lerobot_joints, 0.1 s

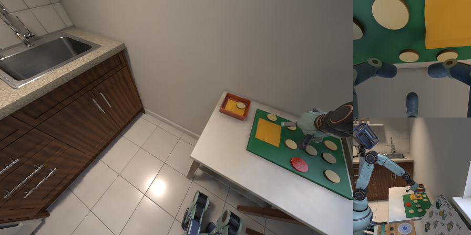R joints 7 3 112 -1 16 -57, 552 -72 83, 57 -10 -81, 53 80 28, 48, tips 0 -32 133, 28 16 133, -28 16 133. Torso joints 80. Base. Camera 65 246 514, 49 29 -82, 50 -86 0
{"j1.pos": 7.0, "j2.pos": 3.4, "j3.pos": 111.6, "j4.pos": -0.8, "j5.pos": 16.5, "j6.pos": -57.0, "grip.pos": 34, "thumb_x.pos": 0.0, "thumb_y.pos": -31.6, "thumb_z.pos": 133.0, "index_x.pos": 27.7, "index_y.pos": 16.0, "index_z.pos": 133.0, "middle_x.pos": -27.9, "middle_y.pos": 16.5, "middle_z.pos": 133.1, "t1.pos": 80.3, "forward.pos": 0.0, "left.pos": 0.0, "turn_left.pos": 0.0}

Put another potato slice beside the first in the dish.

{"j1.pos": 13.6, "j2.pos": 5.5, "j3.pos": 105.5, "j4.pos": 1.0, "j5.pos": 28.9, "j6.pos": -76.1, "grip.pos": 34, "thumb_x.pos": 0.0, "thumb_y.pos": -31.5, "thumb_z.pos": 132.9, "index_x.pos": 27.6, "index_y.pos": 15.9, "index_z.pos": 133.1, "middle_x.pos": -27.3, "middle_y.pos": 16.3, "middle_z.pos": 133.2, "t1.pos": 80.3, "forward.pos": 0.0, "left.pos": 0.0, "turn_left.pos": 0.0}
